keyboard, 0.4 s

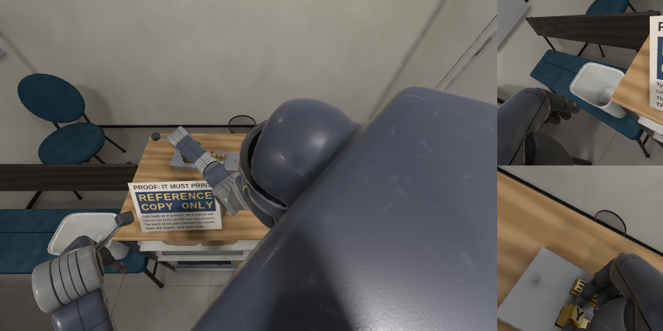R -281 729 572, -19 97 -13, 8 15 99, 9, tips 16 29 124, 15 62 126, 7 44 68, -10 42 60, -21 41 55. L -352 542 107, 0 100 0, 88 0 -47, 96, tips 15 12 123, 21 -106 124, 4 -106 125, -13 -107 122, -28 -104 102. Base. Head -62 54. Camera 772, 0 81 59, 100 0 0

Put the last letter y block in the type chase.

R> a7 f6 s3 i4 l8 x9
